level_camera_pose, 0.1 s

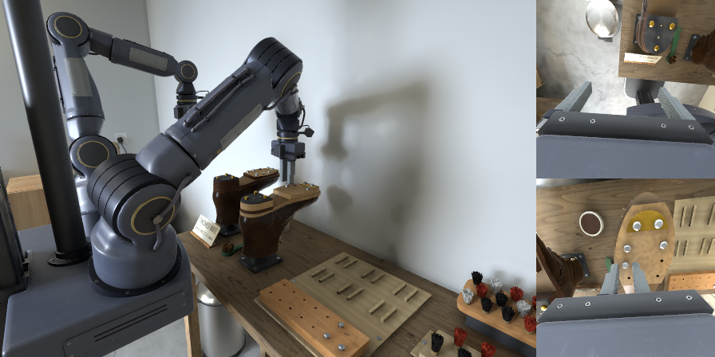R 61 244 878, 0 100 0, 62 0 -78, 21. L -270 133 978, 0 100 0, 63 0 -78, 110. Base. Camera 473, 0 27 96, 100 0 0
R515561469500600500562500422021 L432533494500600500563500422110 B500500500

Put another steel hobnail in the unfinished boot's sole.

R516553466500600500562500422021
